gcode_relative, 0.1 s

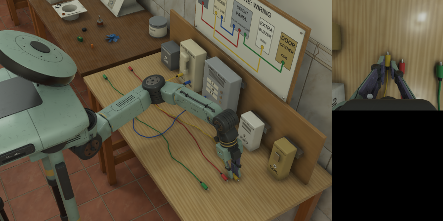R 687 -333 21, 10 -24 -97, -99 1 -10, 13. Base. Camera -34 -1025 1236, 38 63 -68, 86 -51 1

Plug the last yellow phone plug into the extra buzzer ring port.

G91 G1 X0.1 Y0.1 Z5.3 A-0.2 B0.2 C3.0 S0.0
